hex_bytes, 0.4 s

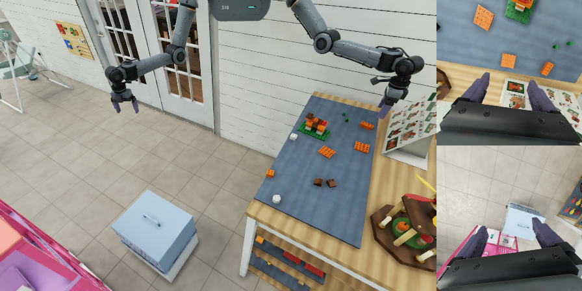R -519 691 1004, 0 100 0, 100 0 -6, 94. L 729 596 822, -1 100 1, 52 -1 85, 81. Base. Camera 1698, -2 70 72, 100 2 0

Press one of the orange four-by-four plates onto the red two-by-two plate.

8008008008008008000007937F98068157F17E124A800800800
